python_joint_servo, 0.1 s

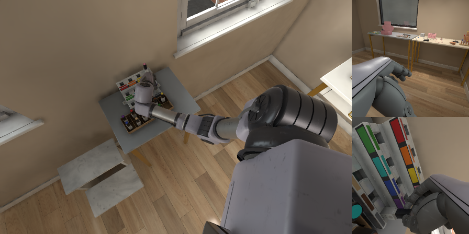R joints 10 11 77 -37 -71 29, 468 -494 892, -30 -48 -82, 83 -55 2, 9, tips 15 37 123, 22 61 125, 5 61 124, -12 42 56, -28 39 51. L joints 4 5 105 -40 -75 103, 514 413 1033, 63 9 -77, 4 -100 -9, 96, tips 15 12 123, 26 -105 124, 5 -106 125, -16 -106 122, -40 -102 103. Torso joints 645. Base. Camera 181 -55 1654, 14 -37 -92, -94 -35 0
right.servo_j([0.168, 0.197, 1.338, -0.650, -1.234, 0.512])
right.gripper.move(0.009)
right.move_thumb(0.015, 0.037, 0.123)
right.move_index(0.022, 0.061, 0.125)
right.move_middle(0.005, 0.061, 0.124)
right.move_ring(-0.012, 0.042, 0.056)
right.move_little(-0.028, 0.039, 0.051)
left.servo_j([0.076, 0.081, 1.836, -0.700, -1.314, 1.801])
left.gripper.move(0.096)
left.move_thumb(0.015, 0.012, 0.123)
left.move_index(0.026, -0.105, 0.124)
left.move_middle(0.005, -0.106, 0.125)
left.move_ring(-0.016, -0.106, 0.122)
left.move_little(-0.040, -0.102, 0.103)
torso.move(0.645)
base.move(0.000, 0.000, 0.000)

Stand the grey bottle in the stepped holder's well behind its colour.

right.servo_j([0.168, 0.195, 1.318, -0.656, -1.217, 0.525])
right.gripper.move(0.000)
right.move_thumb(0.017, 0.053, 0.117)
right.move_index(0.021, 0.052, 0.122)
right.move_middle(0.005, 0.053, 0.121)
right.move_little(-0.027, 0.039, 0.052)
